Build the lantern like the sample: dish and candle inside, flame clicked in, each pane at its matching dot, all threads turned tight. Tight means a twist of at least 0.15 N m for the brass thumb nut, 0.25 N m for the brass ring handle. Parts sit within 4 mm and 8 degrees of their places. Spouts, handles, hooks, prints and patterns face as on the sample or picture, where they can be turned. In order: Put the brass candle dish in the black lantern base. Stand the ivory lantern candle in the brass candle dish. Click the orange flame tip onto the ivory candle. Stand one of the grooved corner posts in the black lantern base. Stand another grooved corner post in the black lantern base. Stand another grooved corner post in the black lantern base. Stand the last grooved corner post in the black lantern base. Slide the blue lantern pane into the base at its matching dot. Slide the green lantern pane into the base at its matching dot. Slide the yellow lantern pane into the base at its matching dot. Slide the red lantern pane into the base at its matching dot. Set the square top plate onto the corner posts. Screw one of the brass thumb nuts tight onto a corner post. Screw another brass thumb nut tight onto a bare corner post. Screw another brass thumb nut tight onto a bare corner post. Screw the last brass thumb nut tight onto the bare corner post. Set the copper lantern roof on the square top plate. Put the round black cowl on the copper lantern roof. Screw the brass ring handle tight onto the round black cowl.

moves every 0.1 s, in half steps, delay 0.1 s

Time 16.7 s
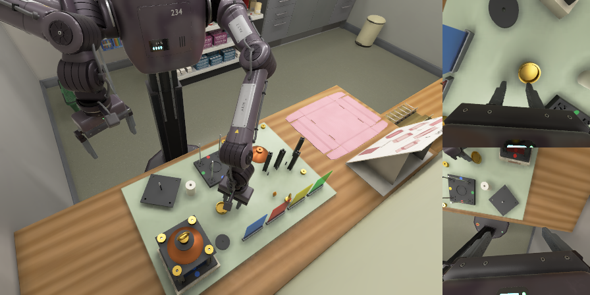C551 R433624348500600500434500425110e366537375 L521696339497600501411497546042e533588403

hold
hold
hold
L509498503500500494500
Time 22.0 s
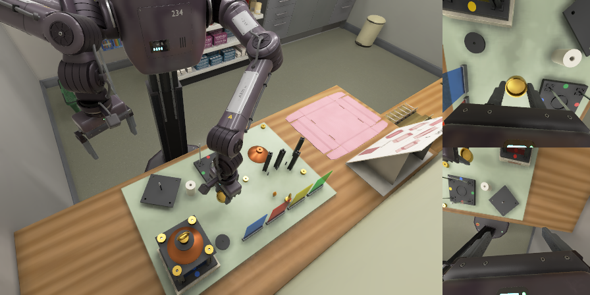C551 R434624348500600500434500425110e366537375 L512680341500600500441500581045e536581403

L489406562e551442531
L488412567503504500500e540440531
L486436582503504500500e538444535
L485468598501504501500e541464538
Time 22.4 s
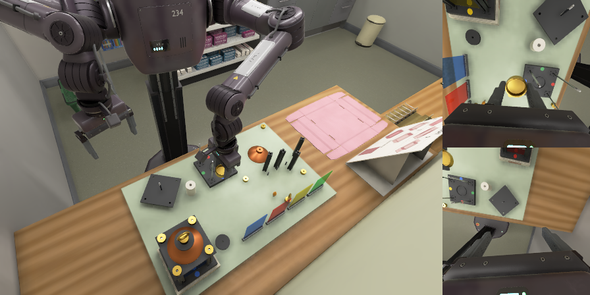C551 R434624348500600500434500425110e366537375 L510661355500600499443501582045e549567411

L485506603501504501500e540494534
L486538593501504501500e527516521
L489572568
L493594541
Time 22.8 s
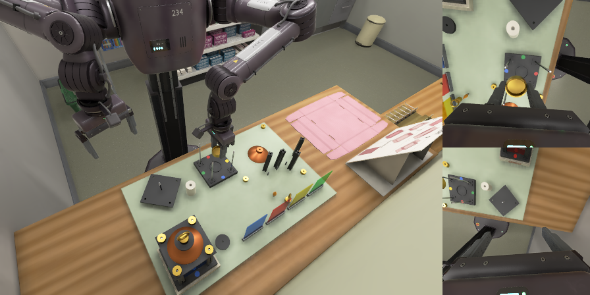C551 R434624348500600500434500425110e366537375 L507664375500600500445500584045e558563418

L496594524
L499580516
L499552510499502499500
L500528506
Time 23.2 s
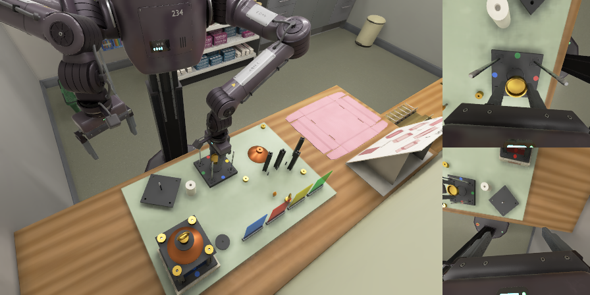C551 R434624348500600500434500425110e366537375 L506684380500600501445499584045e558575417

L501516504500500500500
L501510501
L500504500
hold
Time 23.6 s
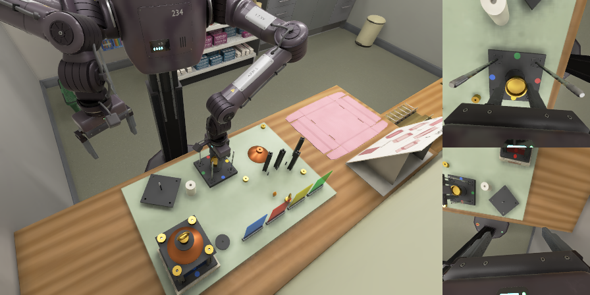C551 R434624348500600500434500425110e366537375 L506687380500600500446500584045e557578416

hold
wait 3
L501500501
hold
hold
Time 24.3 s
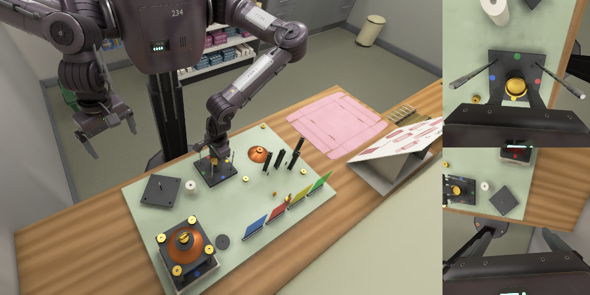C551 R434624348500600500434500425110e366537375 L506688380500600500446500584045e557579416

hold
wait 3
L500510500
L499522499
L500522500
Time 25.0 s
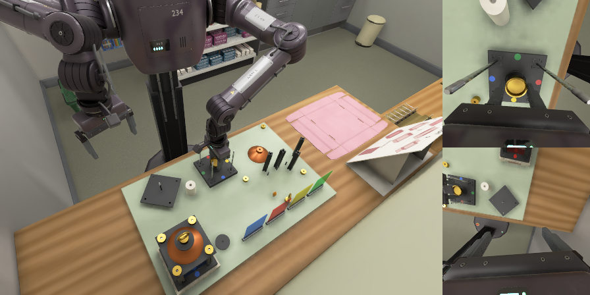C551 R434624348500600500434500425110e366537375 L506689380500600500446500584045e556579416

L501518501
L503512503
L503508503
hold
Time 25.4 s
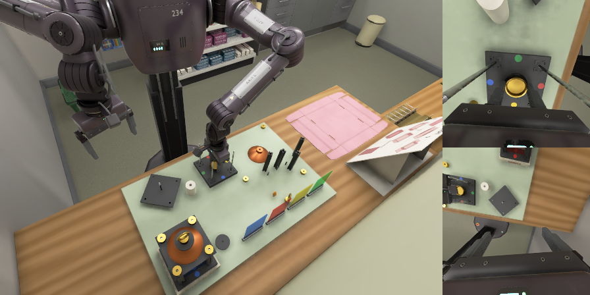C551 R434624348500600500434500425110e366537375 L506693379500600500446500584045e555582415

L500500503
hold
hold
L500500503500500500515
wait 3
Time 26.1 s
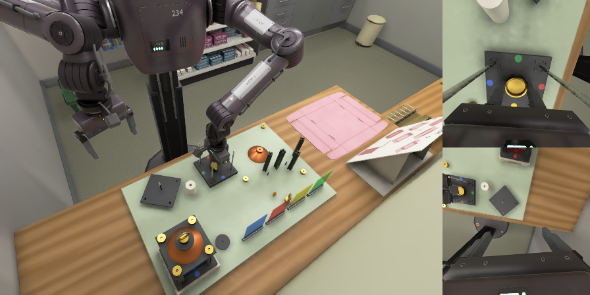C551 R434624348500600500434500425110e366537375 L506694379500600500446500584048e555583415

hold
hold
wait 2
L501480501
L501458501
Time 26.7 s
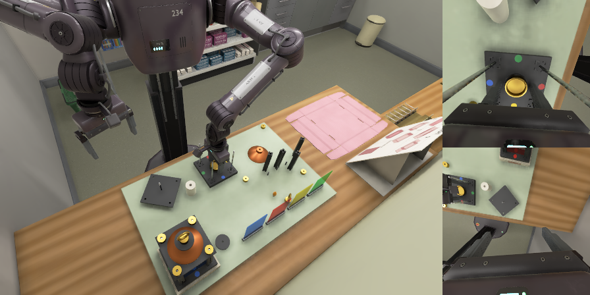C551 R434624348500600500434500425110e366537375 L506693379500600501446500584060e555583415

L499430499
L494408497
L491394492e501442504
L484394485500500500500e493442499
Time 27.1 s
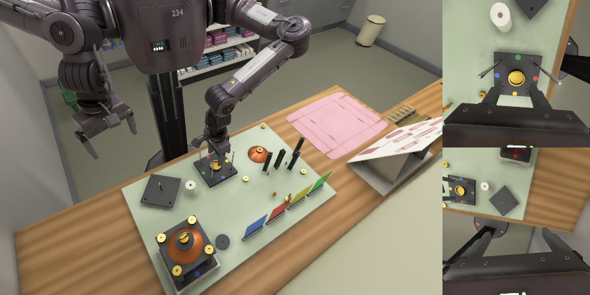C551 R434624348500600500434500425110e366537375 L505676378500600500446500584060e558575417

L470404468e477448486
L459426451e449444469
L446474435e426468452
L437520427
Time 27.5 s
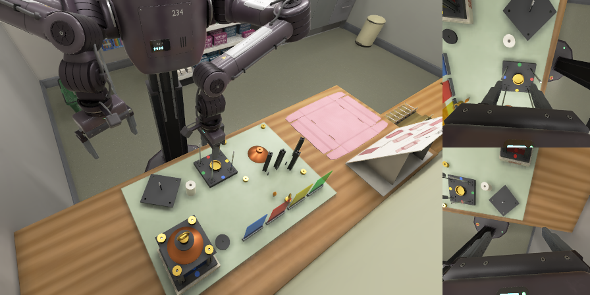C551 R434624348500600500434500425110e366537375 L497658369500600500446500584060e552562414

L440552430
L449566438
L466570458
L483566480
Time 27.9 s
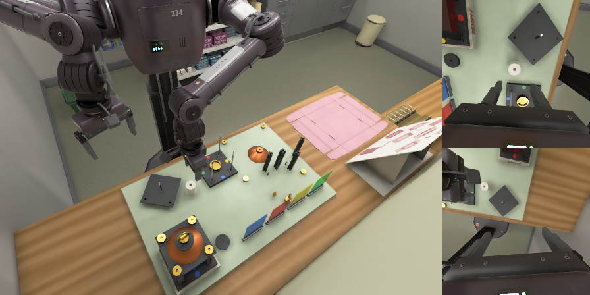C551 R434624347500600500434500425110e366537375 L484670354500600501446499584060e534568403

L494550494
L501530501
L503512503
hold
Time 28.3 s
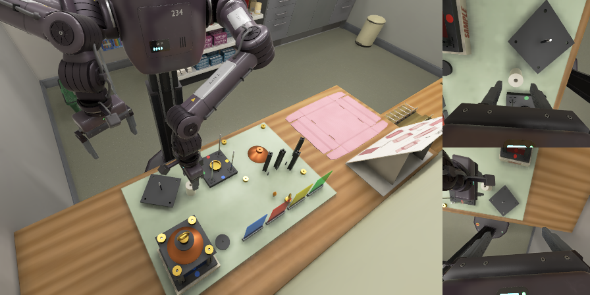C551 R434624348500600500434500425110e366537375 L483679352500600500446500584060e528576400

L500500503
hold
L500500503
L500512500
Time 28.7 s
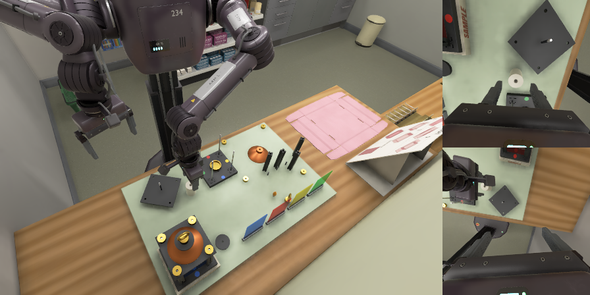C551 R434624348500600500434500425110e366537375 L483680352500600500446500584060e528576400

L499528499
L499538501
L500540503
L500532503
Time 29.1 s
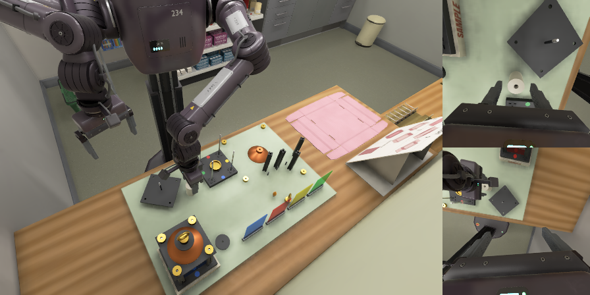C551 R434624348500600500434500425110e366537375 L483687351500600500446500584060e526580400

L501520504
hold
L500500503
L500498503499500501472
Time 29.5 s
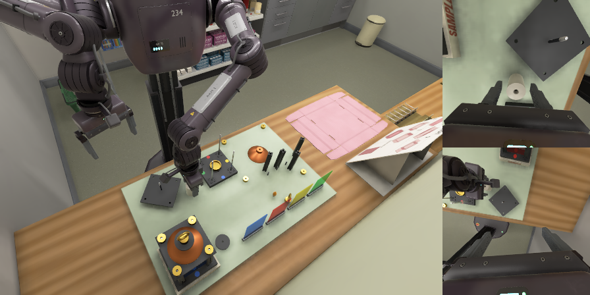C551 R434624348500600500434500425110e366537375 L483691352500600500446500584060e525583400

hold
hold
hold
hold
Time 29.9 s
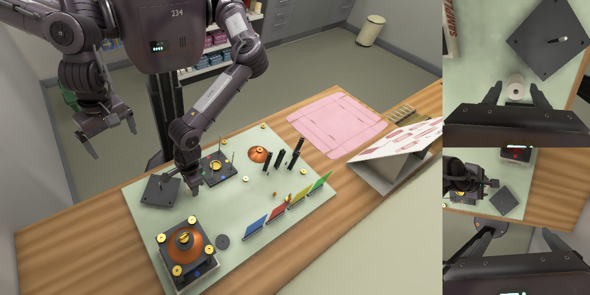C551 R434624348500600500434500425110e366537375 L483691352499600500446500584058e526583400

hold
hold
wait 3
L501478504
L504454507
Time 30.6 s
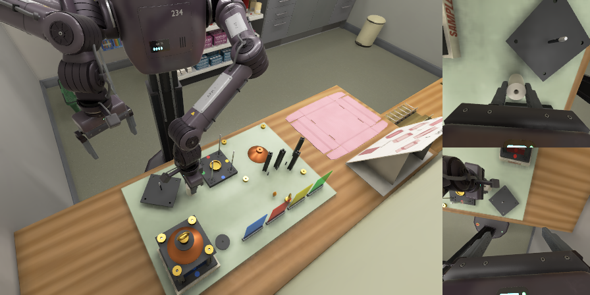C551 R434624348500600500434500425110e366537375 L483691352499600500446500584036e526583400

L513426515
L521406527
L527398535
L533398541e550438527
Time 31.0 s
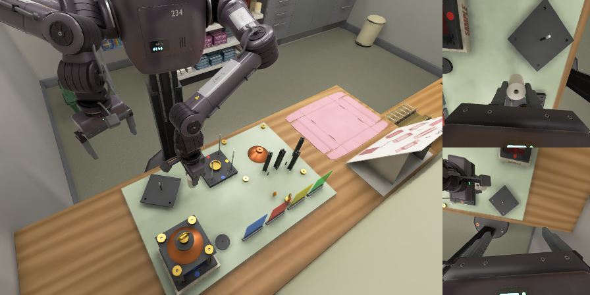C551 R434624348500600500434500425110e366537375 L485676354499600499446500584036e533574402

L537402545e548432534
L540414551e547430541
L548460562e548454542
L554514570e557492542
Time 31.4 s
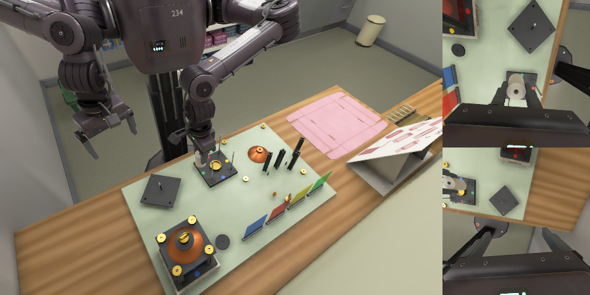C551 R434624348500600500434500425110e366537375 L493654364499600499446500584036e545559410

L550558563e551526531
L540586548e535554515
L527590532e523560506
L517578523e513550501
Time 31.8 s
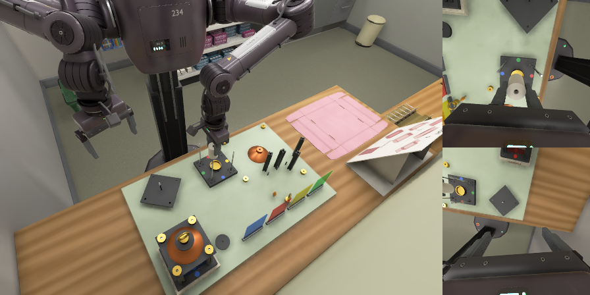C551 R434624348500600500434500425110e366537375 L503665376499600500446500584036e556563417

L507552513e503530497
L501530507
L500516503
L501510501
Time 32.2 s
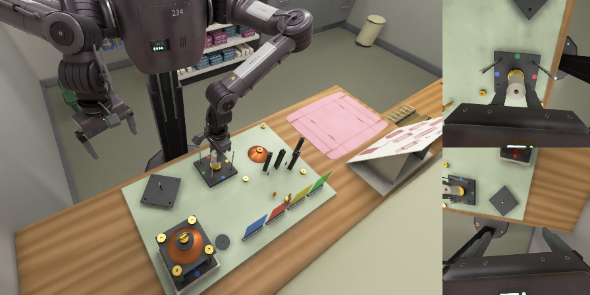C551 R434624348500600500434500425110e366537375 L505678379499600500446500584036e557571417

L500506503
hold
hold
hold
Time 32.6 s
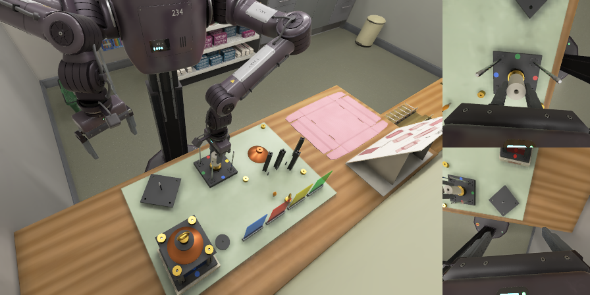C551 R434624348500600500434500425110e366537375 L505680379499600500446500584036e557572416

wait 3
L503510503
L503522503
L501524501
L501518501
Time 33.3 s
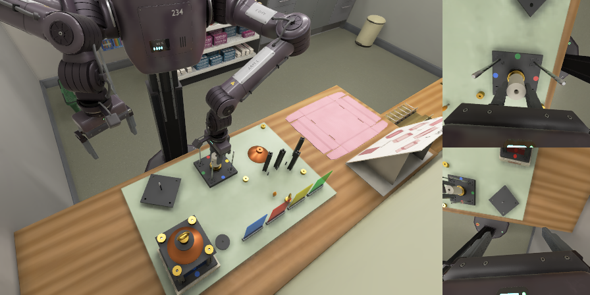C551 R434624348500600500434500425110e366537375 L505682379499600500446500584036e557573416

L500512503
L500508503
hold
hold
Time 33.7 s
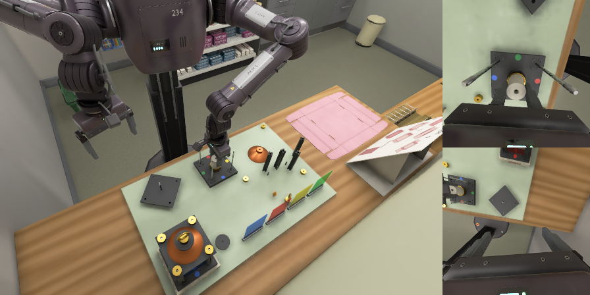C551 R434624348500600500434500425110e366537375 L505686379499600500446500584036e556576416

hold
L500500503500500500514
hold
hold
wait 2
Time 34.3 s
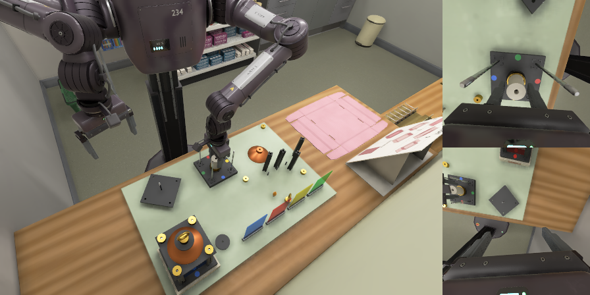C551 R434624348500600500434500425110e366537375 L505686379500600500446500584050e556576416

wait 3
L503478503
L504456501
L511430497500508500500e510456513
L524410490500518500486e516442521
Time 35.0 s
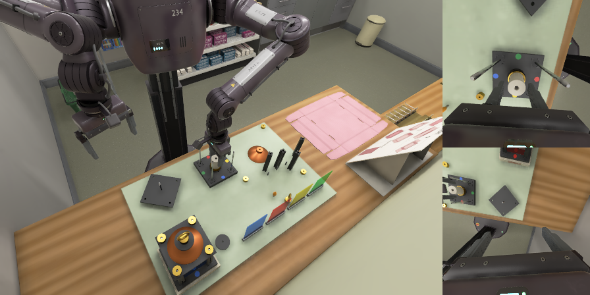C551 R434624348500600500434500425110e366537375 L506681379500600500446500584050e557573417

L548410480500530500500e517438528
L568424468500544500500e517444531
L586452458500556500500e510460524
L594482453500564500500e504478513
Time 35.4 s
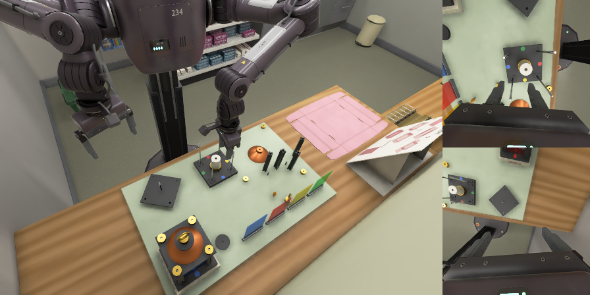C551 R434624348500600500434500425110e366537375 L515663374499600500467500594050e561560423

L596512451499566499500e497494500
L594534453499564499500e496516490
L593544454499564499500e498540484
L592548456499564499500e497554480
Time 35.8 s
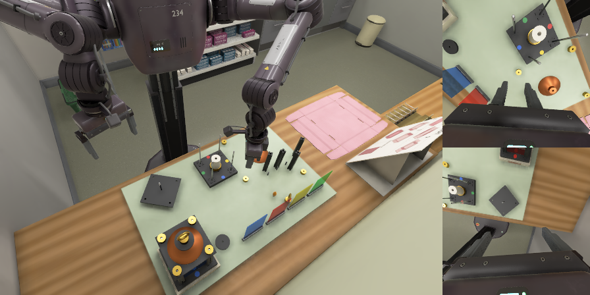C551 R434624348500600500434500425110e366537375 L537664363499600500515500599036e562558424

L592552456499562499500e490562476
L586554458500560500500e483570469
L568554468500548500500e476568468
L544556481499532499500e472556472
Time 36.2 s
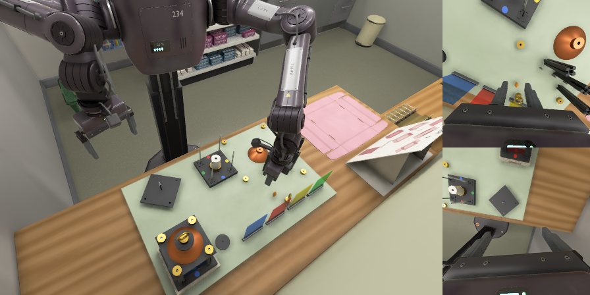C551 R434624348500600500434500425110e366537375 L557676352499600501559500581036e560571419

L518544493499516499500
L504528499
L499514504
L499502504
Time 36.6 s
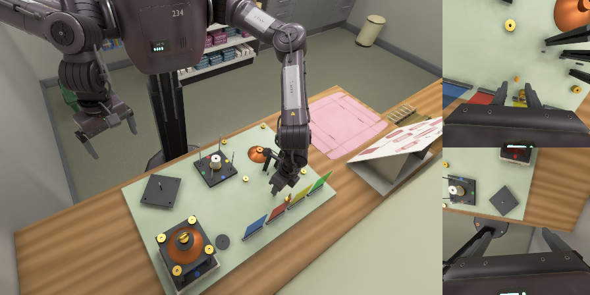C551 R434624348500600500434500425110e366537375 L563686349500600501570500571036e556580415

hold
hold
L500512503
L503526503
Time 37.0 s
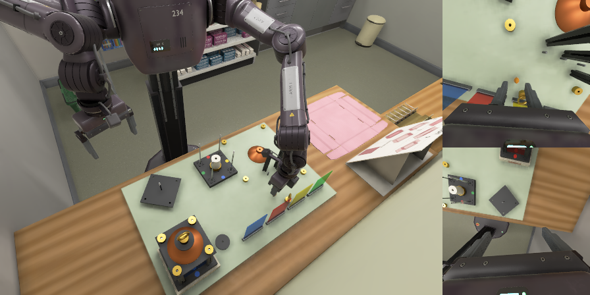C551 R434624348500600500434500425110e366537375 L563686349500600500570500571036e556580415

L501534504
L500534503
L499528504
L499516504e489526497
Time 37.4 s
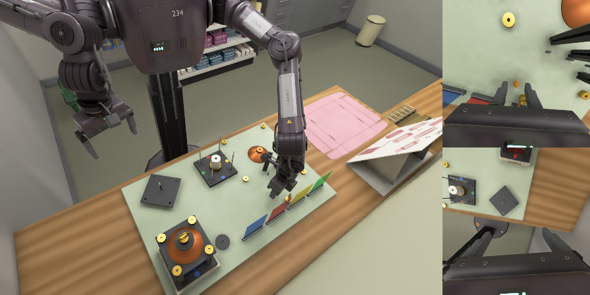C551 R434624348500600500434500425110e366537375 L563693349500600501570500572036e553585414

L499506504e490520499
hold
hold
L499498504500500500464
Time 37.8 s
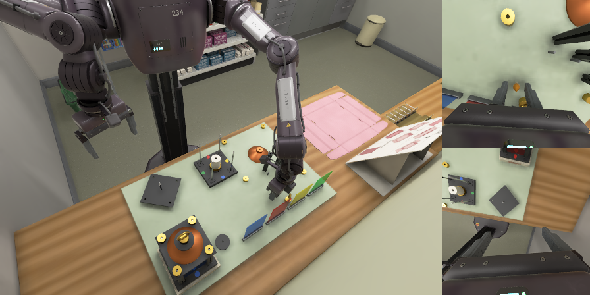C551 R434624348500600500434500425110e366537375 L563695349500600500570500572036e553588414

hold
hold
hold
L500498503
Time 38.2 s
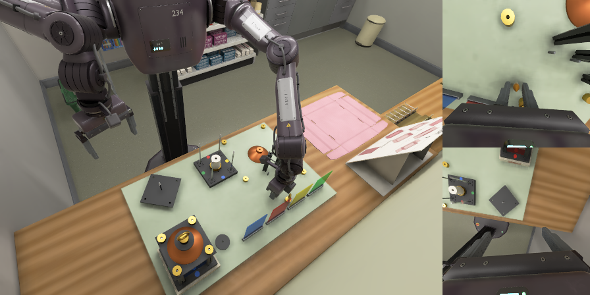C551 R434624348500600500434500425110e366537375 L563696349500600500570500572018e553588414

hold
hold
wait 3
L497498506
hold
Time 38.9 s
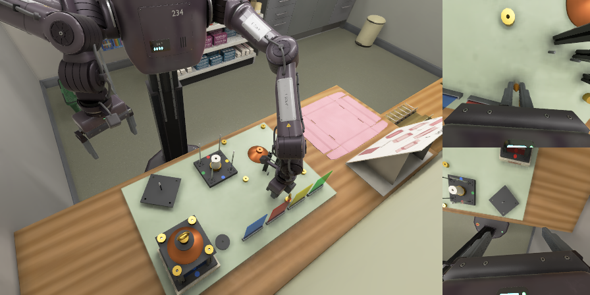C551 R434624348500600500434500425110e366537375 L563696349500600500570500572012e553588414

hold
hold
L497478506
L490456510499502501500
L470436519499504501500
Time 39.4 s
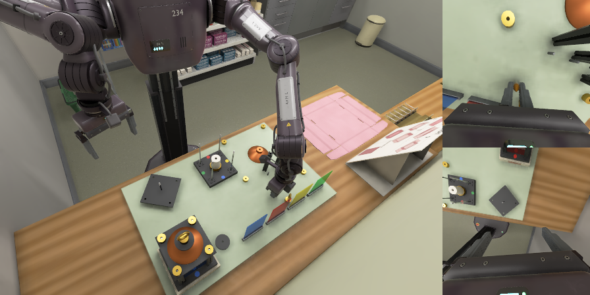C551 R434624348500600500434500425110e366537375 L563694349500600500570500571012e554587415

L448424530500506500500
L432424540501506499500
L421432546501508501500
L415438546501510501500
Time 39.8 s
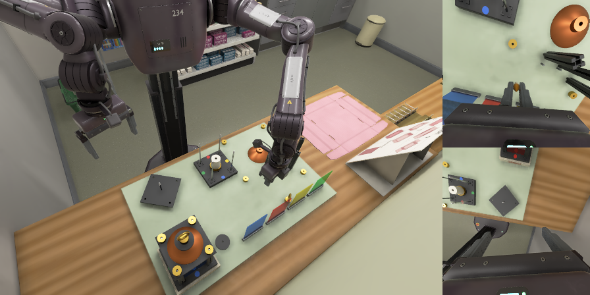C551 R434624348500600500434500425110e366537375 L553678355500600499573500569012e563576422

L417438544501510501500
L417438544501508501500
L415438546501508501500e493458499
L411448547503510500500e483448492
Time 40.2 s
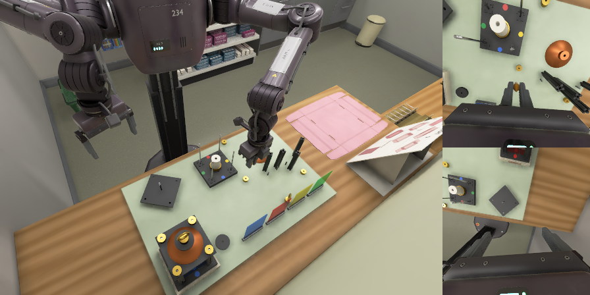C551 R434624348500600500434500425110e366537375 L534664365500600499577501563012e566568427

L410468549501510501500e480468486
L414510547500508500500
L421546543500508500500
L442568533501506501500
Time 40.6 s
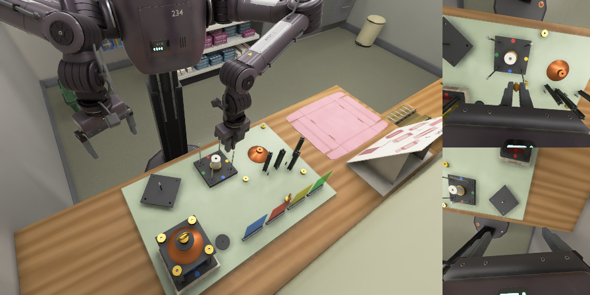C551 R434624348500600500434500425110e366537375 L515659375500600500582500558012e563562424

L463568520501504501500
L483550511
L496528507e499528496
L501516504
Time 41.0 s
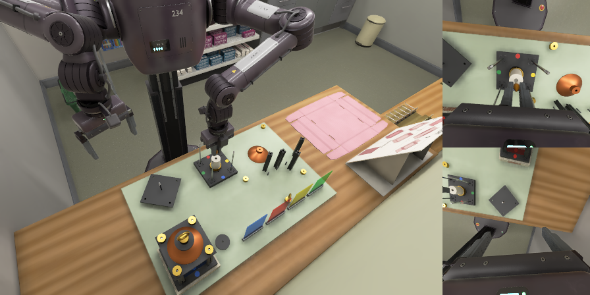C551 R434624348500600500434500425110e366537375 L505672379500600501584500555012e559570418

L501510504
L501504501
hold
hold
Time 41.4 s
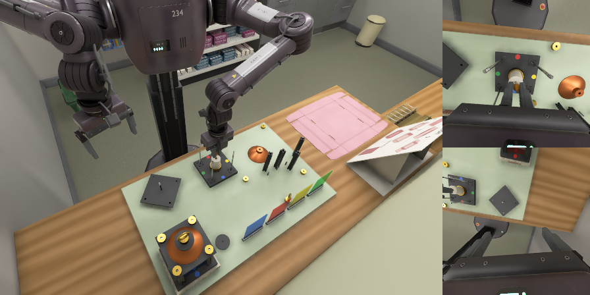C551 R434624348500600500434500425110e366537375 L505675380500600501584500555012e559573418

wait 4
L501500501
hold
hold
hold
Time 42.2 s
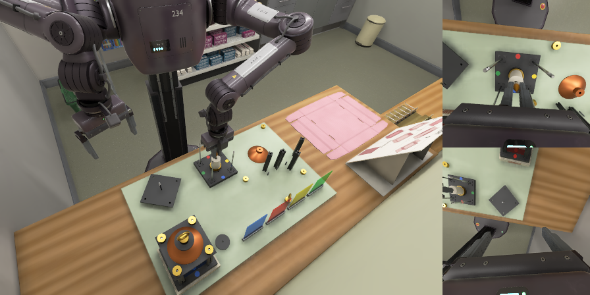C551 R434624348500600500434500425110e366537375 L505675379500600501584500555012e559573418

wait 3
L501500501
L501504501497500500500
L501508501
L501510501
L501508501
